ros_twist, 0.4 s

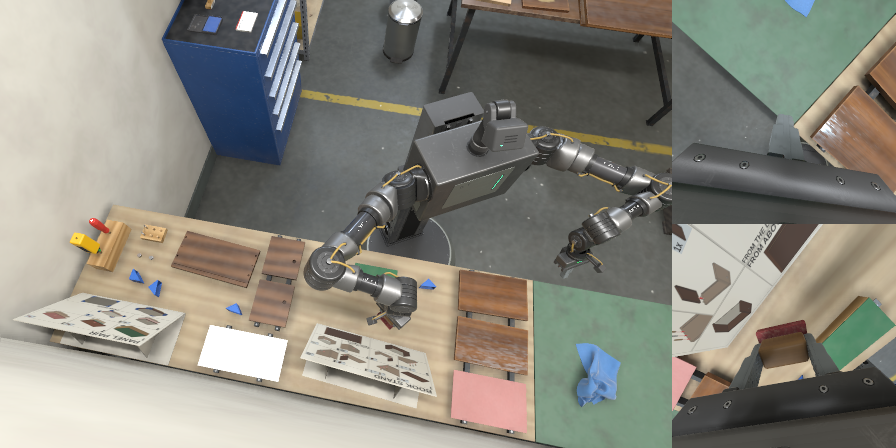R 399 -391 162, 0 0 -100, -94 -35 0, 56. L 467 279 142, 34 0 -94, 0 -100 0, 0. Base. Camera 563 -662 1518, -37 14 -92, 33 94 1

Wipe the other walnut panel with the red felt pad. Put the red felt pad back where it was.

right_twist: {linear: {x: 0.000, y: 0.000, z: 0.000}, angular: {x: 0.00, y: 0.00, z: 0.00}}
right_gripper: {position: 0.047}
left_twist: {linear: {x: -0.001, y: -0.002, z: 0.000}, angular: {x: 0.00, y: 0.00, z: 0.00}}
left_gripper: {position: 0.000}
cmd_vel: {linear: {x: -0.013, y: 0.001}, angular: {z: -0.553}}
